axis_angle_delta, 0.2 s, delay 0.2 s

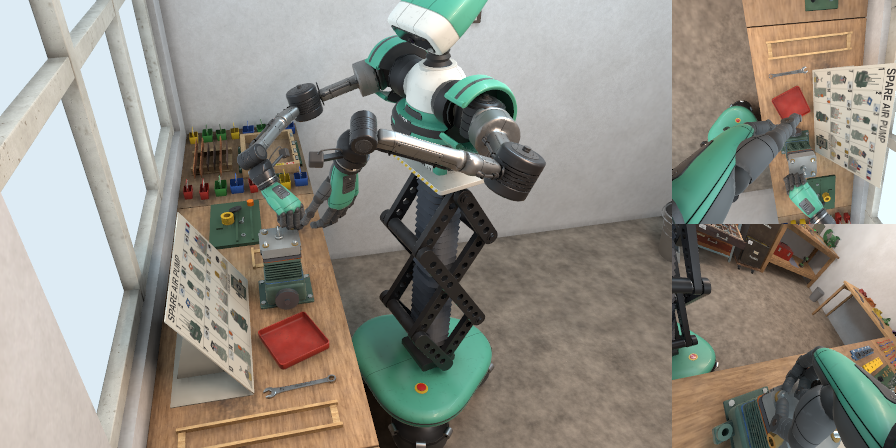R 468 39 192, 0 0 -100, -47 88 0, 2, tips 18 33 106, 18 58 108, 7 43 71, -10 40 63, -21 39 57. L 501 302 450, 32 -85 -41, 8 -41 91, 10, tips 69 -88 87, 29 -109 120, 5 -116 127, -18 -110 121, -41 -93 104. Base. Camera 838 1257 1057, -31 -77 -56, -91 40 -4

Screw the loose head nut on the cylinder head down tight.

right position: 0.2 -0.3 0.0; rotation: 0.00 0.00 -1.00 45.0; gripper: 0.0; thumb: 0.1 1.0 -0.4; index: 0.3 -1.2 -0.6; middle: 0.0 0.0 -0.5; ring: 0.0 0.1 -0.5; little: 0.1 0.1 -0.3
left position: 0.0 0.0 0.0; gripper: 1.0; thumb: -0.1 0.1 0.0; index: 0.0 0.0 0.0; middle: 0.0 0.0 0.0; ring: 0.0 0.0 0.0; little: 0.0 0.0 0.0
base: 0.0 0.0 0.0
